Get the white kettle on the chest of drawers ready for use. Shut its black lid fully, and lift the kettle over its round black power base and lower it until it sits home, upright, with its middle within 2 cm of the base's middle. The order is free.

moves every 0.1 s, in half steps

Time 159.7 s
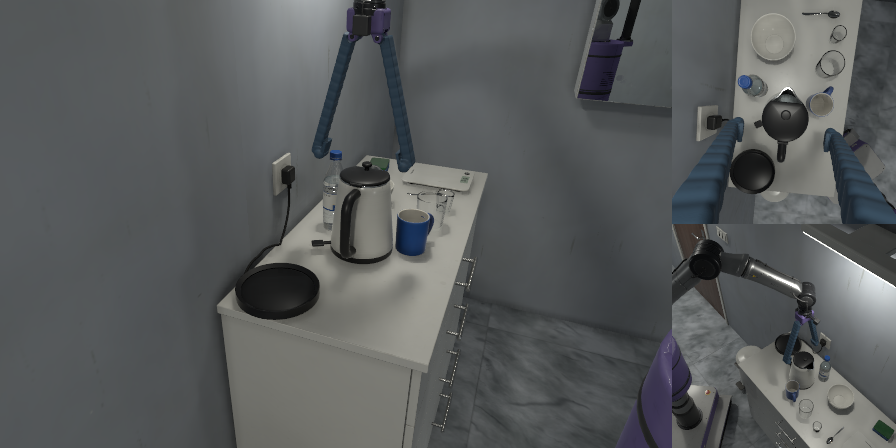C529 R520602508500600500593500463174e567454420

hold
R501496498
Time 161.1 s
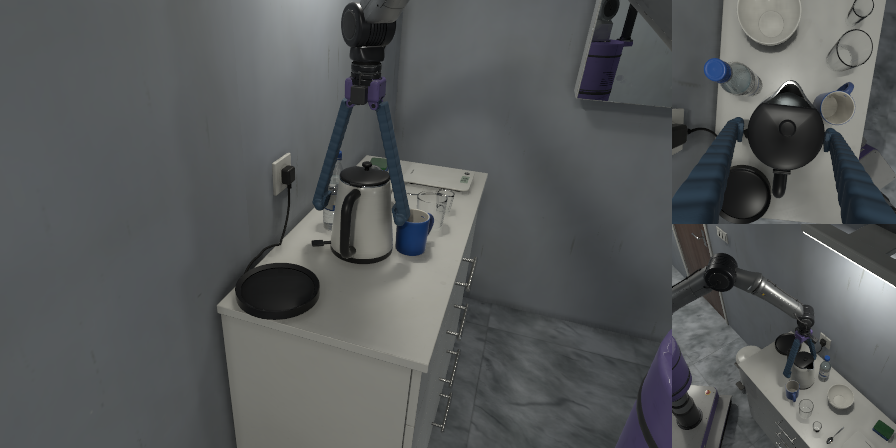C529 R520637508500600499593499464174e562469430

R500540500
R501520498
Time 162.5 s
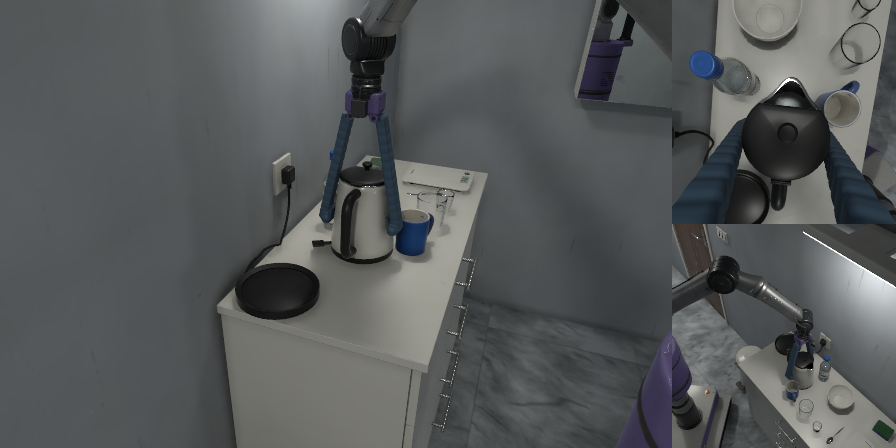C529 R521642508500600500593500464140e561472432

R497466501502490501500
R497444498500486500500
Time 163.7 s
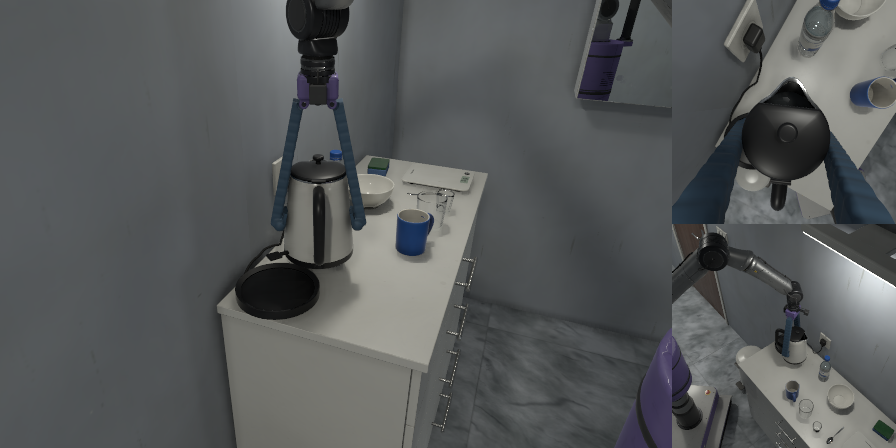C529 R495628479501600501600499507140e549457412

R439488424499480502500
R439490429497482501500
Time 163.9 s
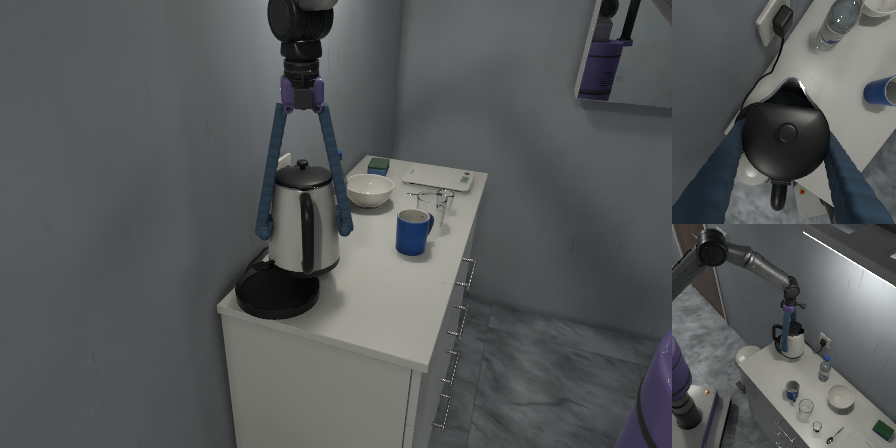C529 R488628471500600501599499515140e545456407

R444490432497482501500
R452496443499480502500
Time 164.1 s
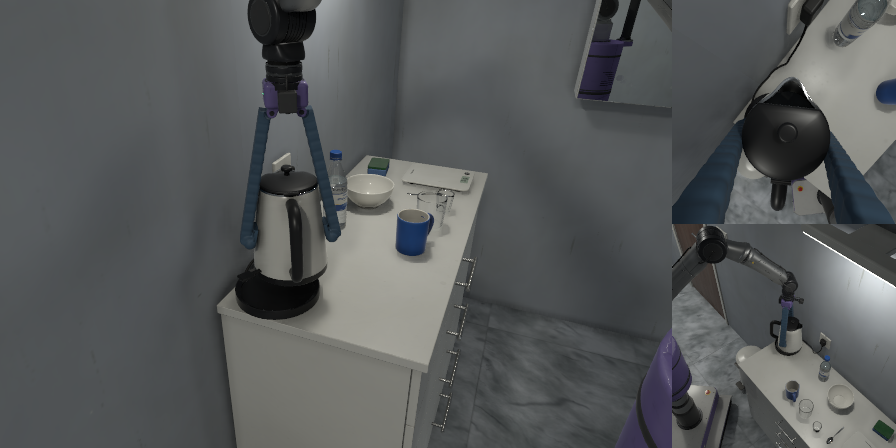C529 R481629463501600500598499522140e541456404

R465508457499480502500
R480512475499486502500
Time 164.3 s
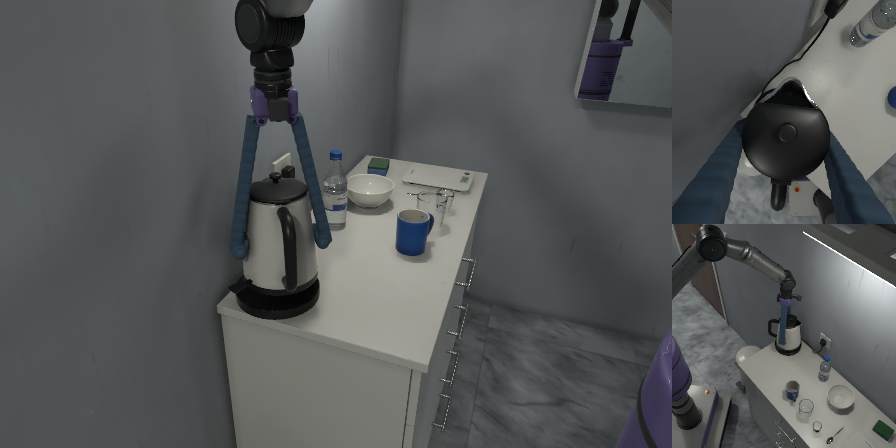C529 R478631459501600500596499529140e538457401

R492514491499490502500
R502504497
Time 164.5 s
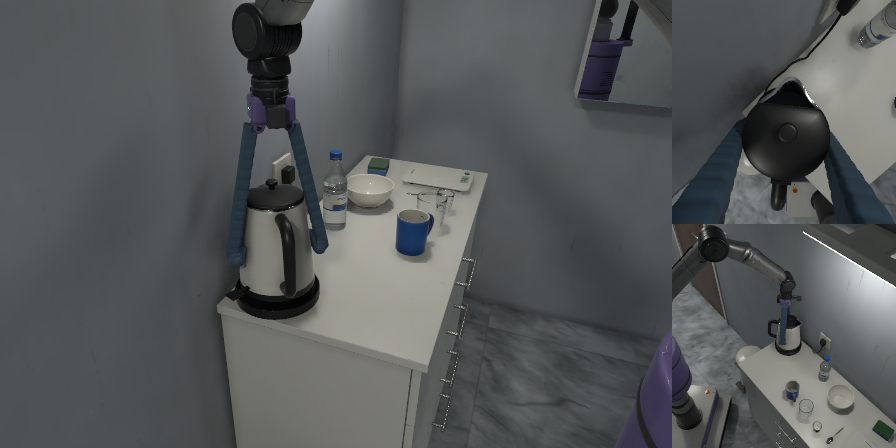C529 R477634458500600499595500532140e537458401

hold
R502488501
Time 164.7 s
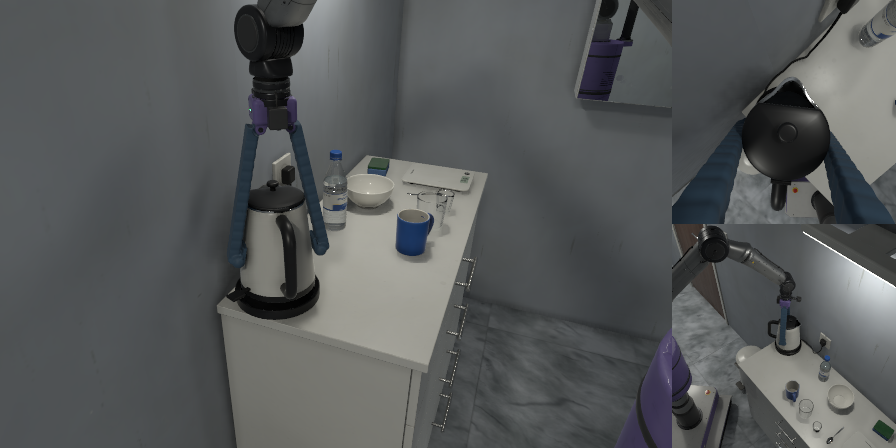C529 R477634458500600499595500532140e537458402

hold
hold
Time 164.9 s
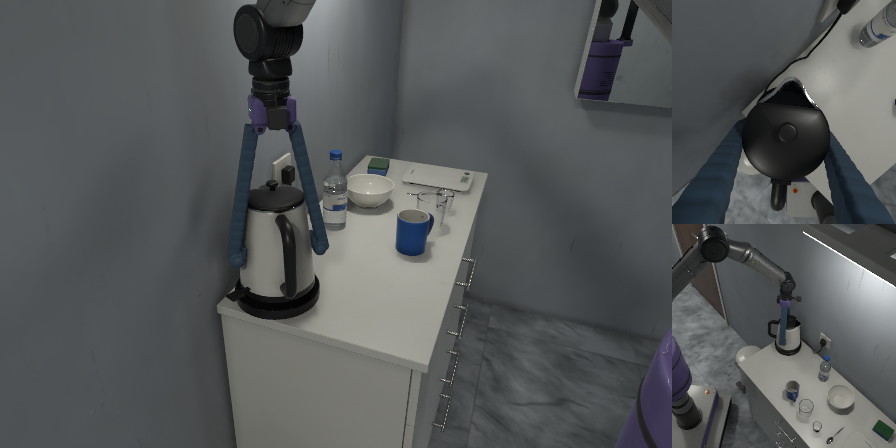C529 R477634459500600499595500532140e537458402

R500494500
R499498502
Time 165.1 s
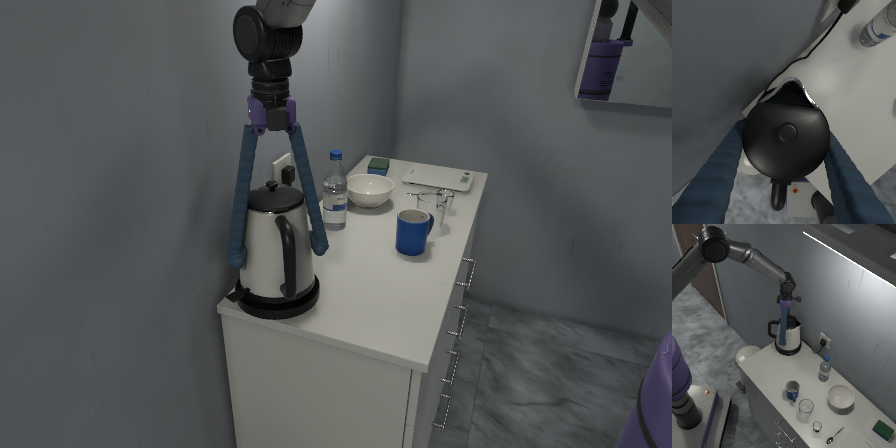C529 R477635459500600499595500532140e537459402

R500500500
R500498500
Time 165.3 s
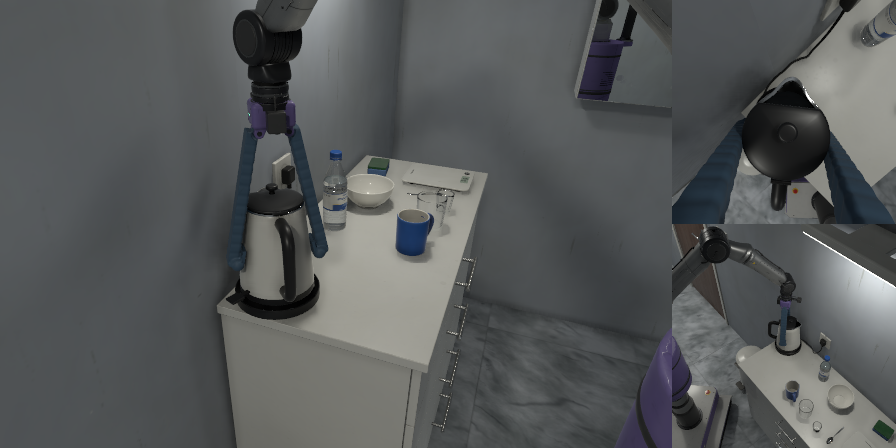C529 R477636459500600499595500532140e536459402

R500496500502500501500
R502498501
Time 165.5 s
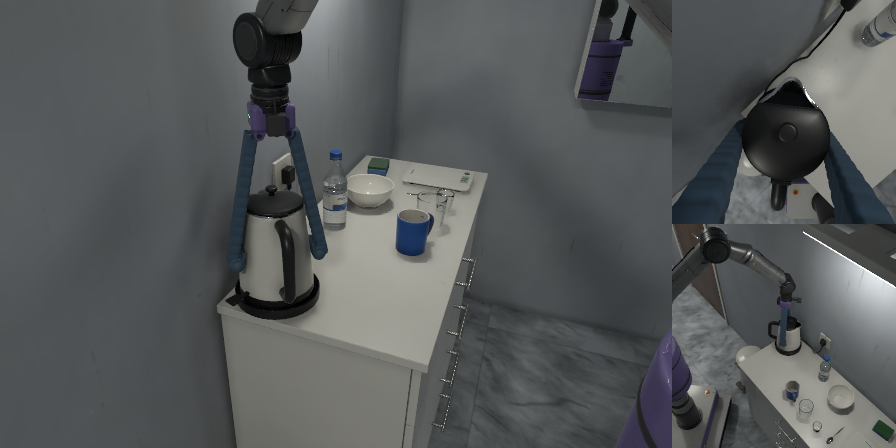C529 R476637459500600500595500532140e536460402

R503498499
R503498499
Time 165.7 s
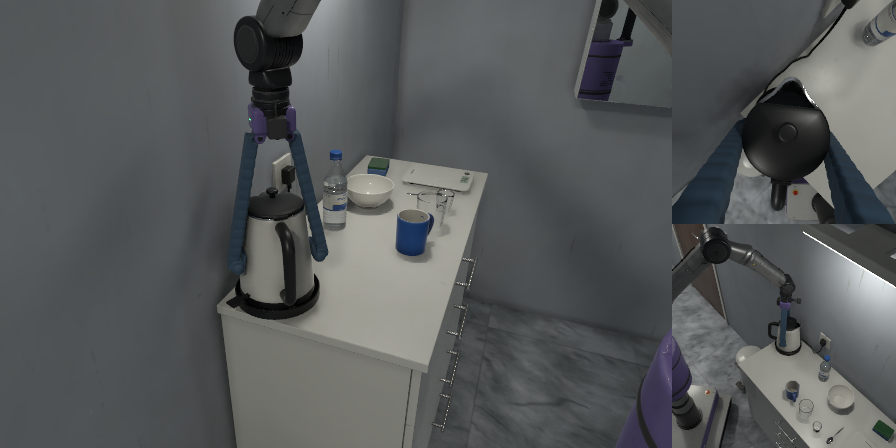C529 R477638459500600500595500532140e536460403

R500500500
R501502498
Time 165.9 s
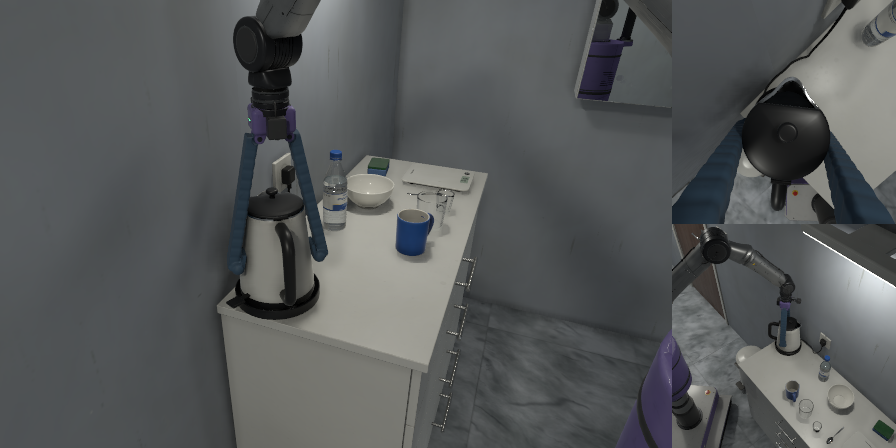C529 R477638459500600500595500532140e535460403

R503488499
hold
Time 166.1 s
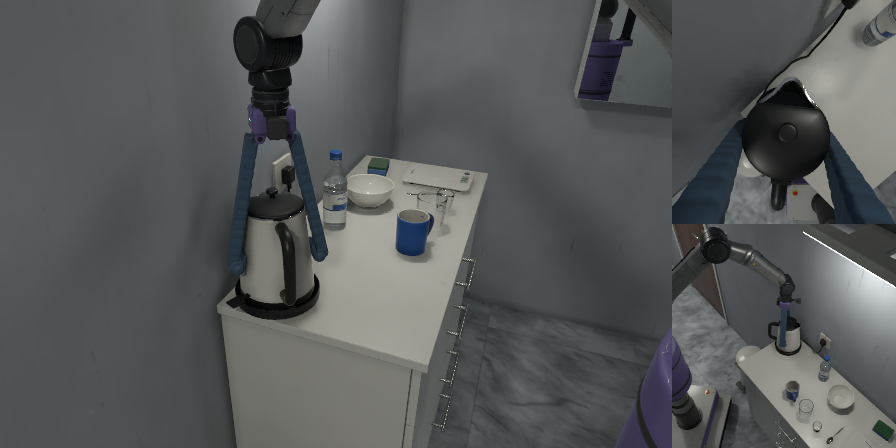C529 R477638459500600500595500532140e536460403

hold
hold
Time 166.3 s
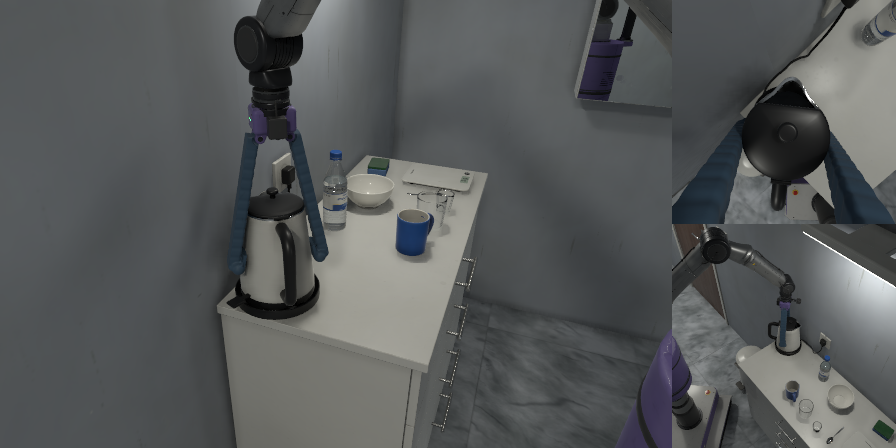C529 R477638459500600500595500532140e536460403

hold
R500488500
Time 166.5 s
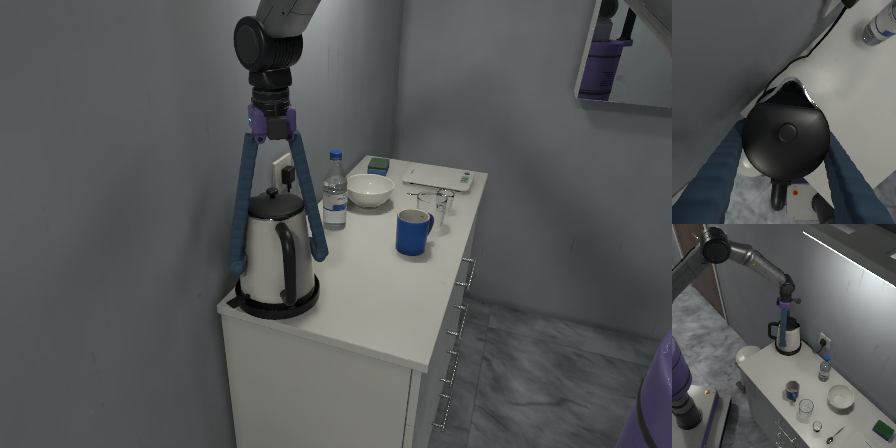C529 R477638459500600500595500532140e536460403

R500498500500500500534
hold
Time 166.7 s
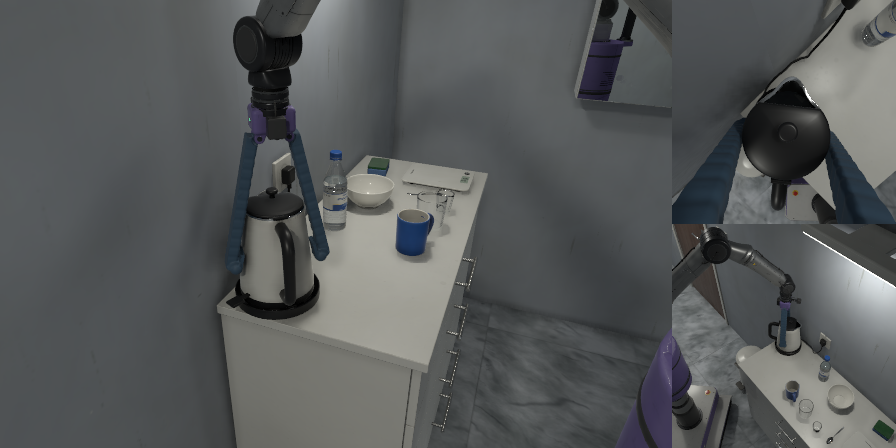C529 R477638459500600500595500532159e535460403

hold
hold
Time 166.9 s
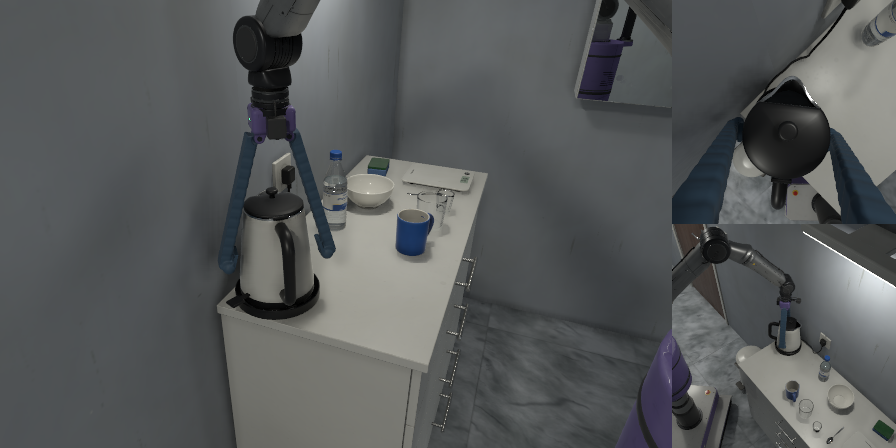C529 R477638459500600500595500532174e535460403

R502488501
R502470501
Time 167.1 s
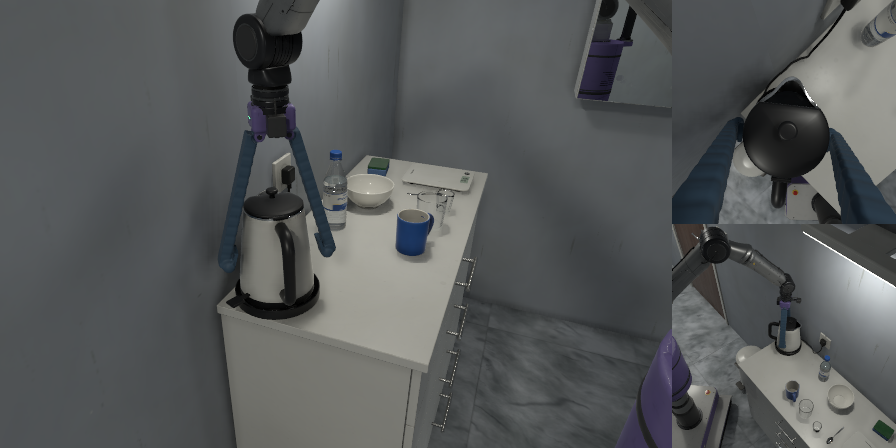C529 R477636459500600500595500532174e536460402

R501444498
R501418498
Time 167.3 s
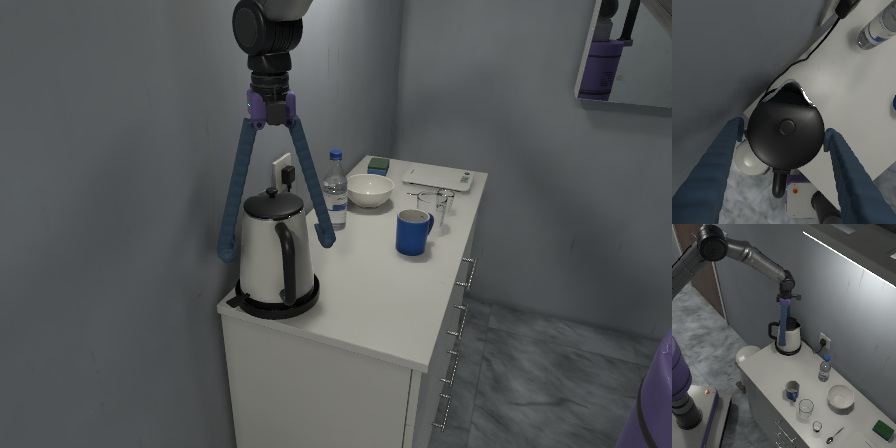C529 R477629459500600500595500532174e537457401

R500402500
R502394501
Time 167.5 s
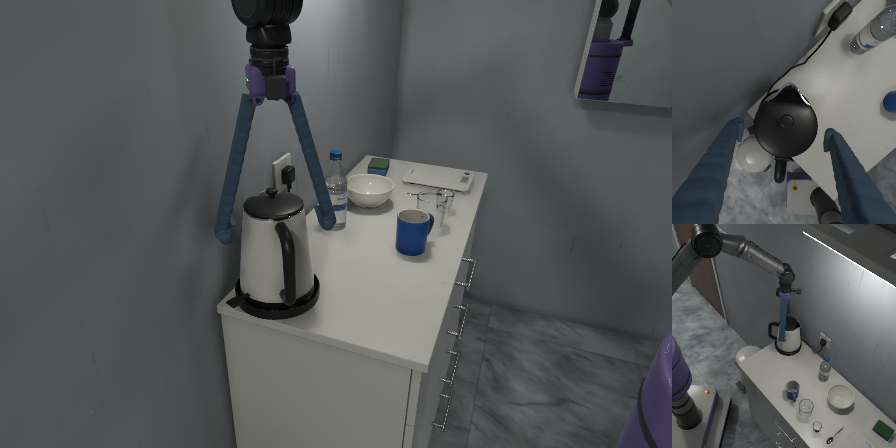C529 R477618459500600501595500532174e541452398

R502392501
R501392498
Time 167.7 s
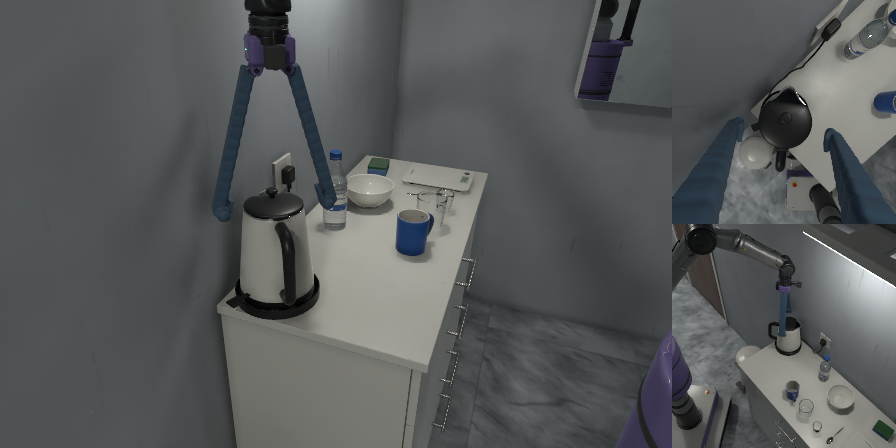C529 R477606458500600501595500532174e544447394

R510396490
R524402477
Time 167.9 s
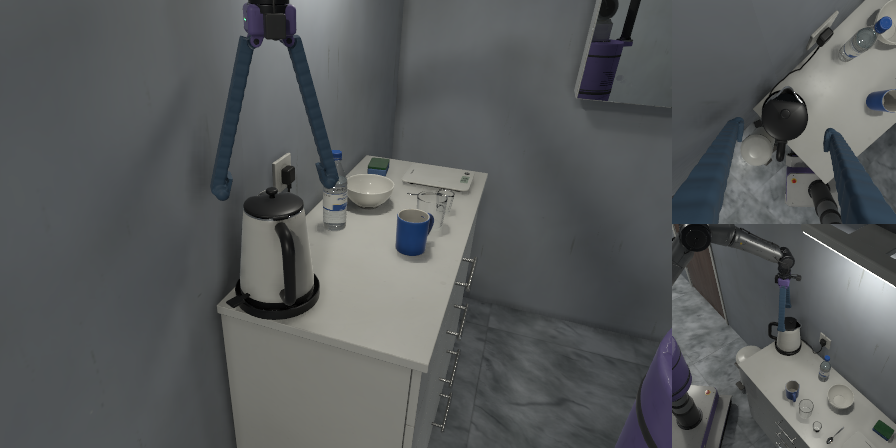C529 R478595457500600501595500532174e548442391

R540414465
R548434456
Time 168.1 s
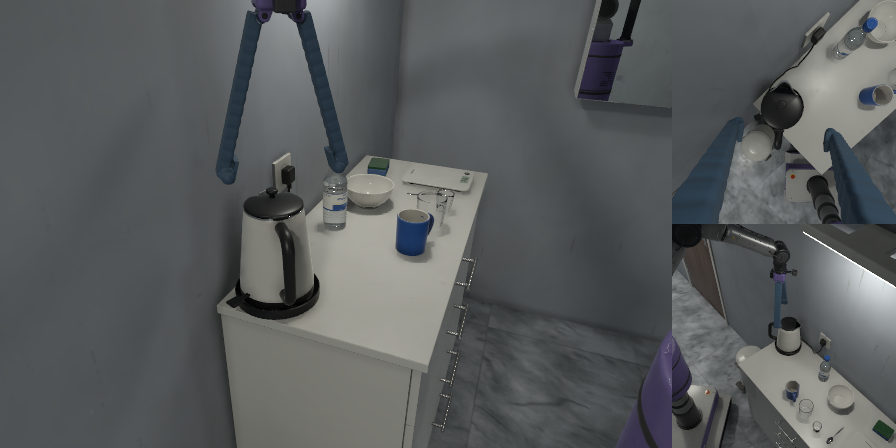C529 R483586453499600501595500532174e553436386

R544454458
R534470469
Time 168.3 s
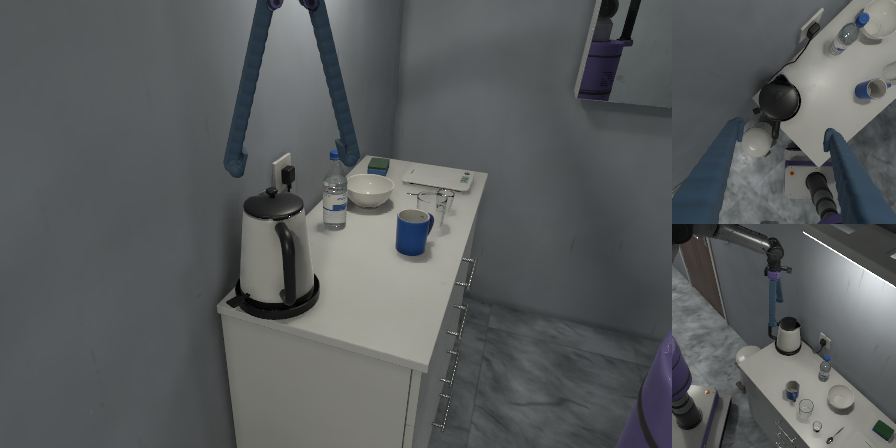C529 R488582448499600501595501532174e559431381

R521482482
R508492493
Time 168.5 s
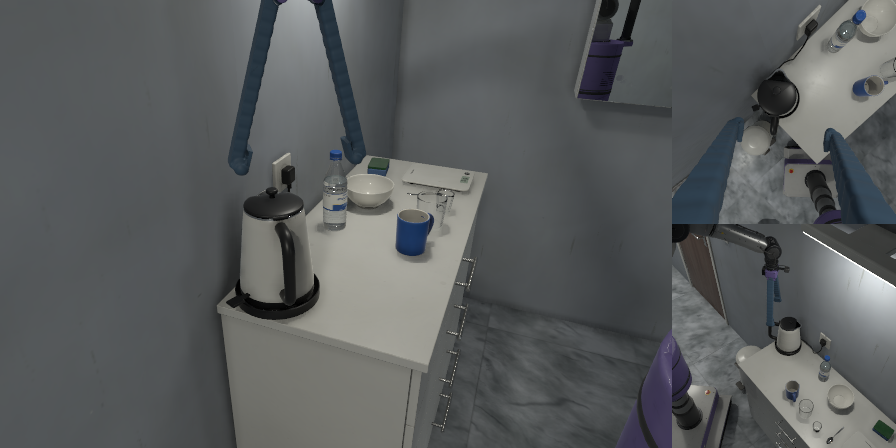C529 R489581447499600501595500532174e561429378

hold
hold
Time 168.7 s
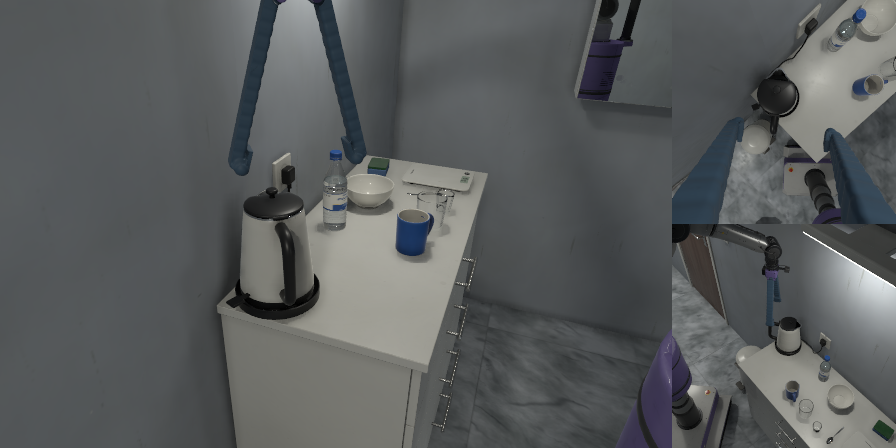C529 R489581446500600500595500532174e561429379

hold
hold
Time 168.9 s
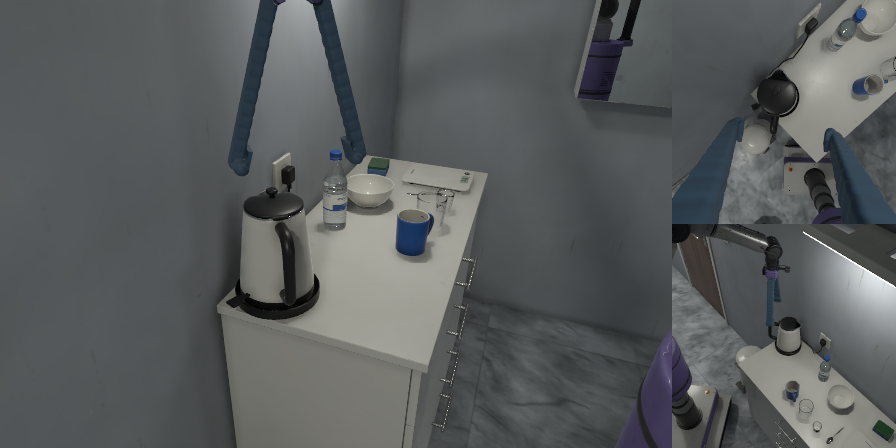C529 R489581447500600500595500532174e560429379

hold
hold
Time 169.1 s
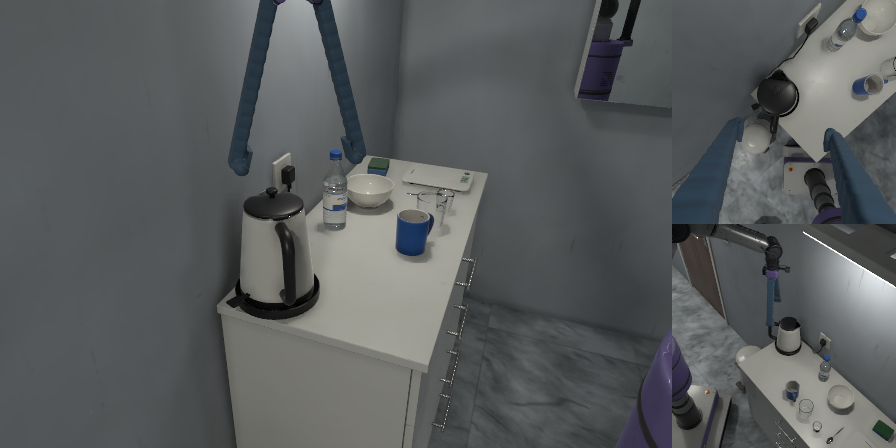C529 R489581447500600500595500532174e560429379

hold
hold
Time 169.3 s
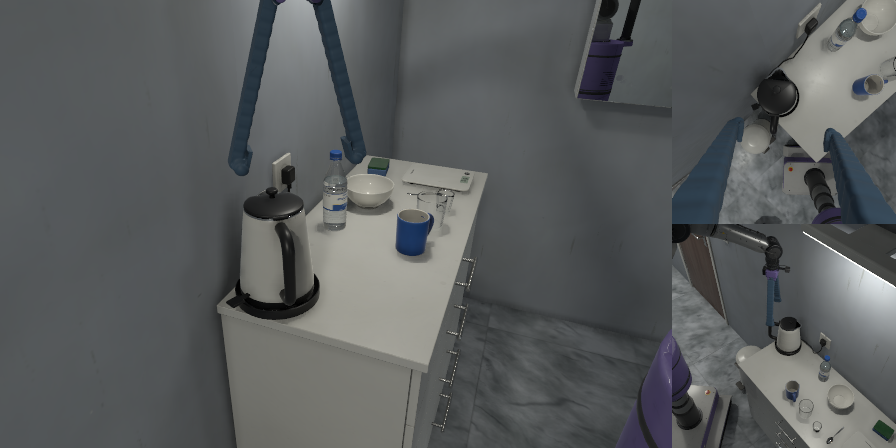C529 R489581447500600500595500532174e560429379

hold
hold
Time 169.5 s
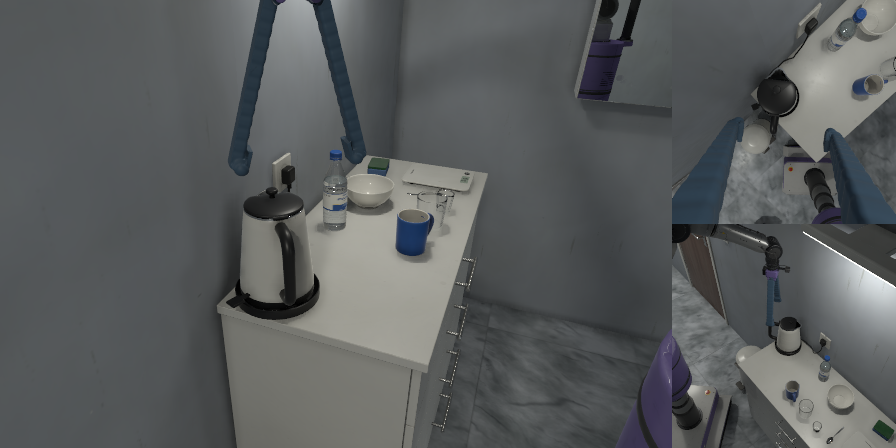C529 R489581447500600500595500532174e560429379

done
